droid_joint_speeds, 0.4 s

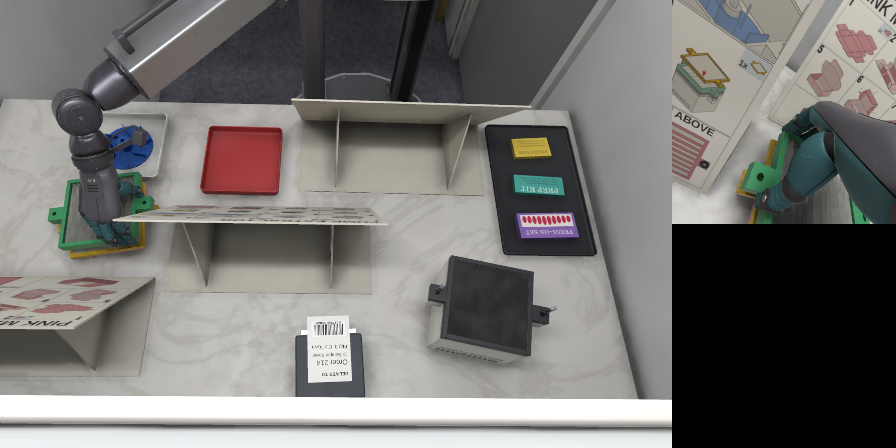R joints 48 83 280 30 -64 -49, 658 -533 74, -4 12 -99, 99 -9 -5, 84, tips 15 -5 123, 22 93 122, 4 95 123, -12 99 120, -27 88 105. Torso joints 704. Base. Camera 1035 -166 902, -40 4 -92, 3 100 3

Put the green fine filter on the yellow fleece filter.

[0.00, -0.05, 0.006, 0.02, 0.05, -0.06, 0.25, 0.000, 0.000, 0.000, 0.000, 0.000, 0.000, 0.000, 0.000, 0.000, 0.000, 0.000, 0.000, 0.000, 0.000, 0.000, 0.000, 0.000, 0.000, 0.000]
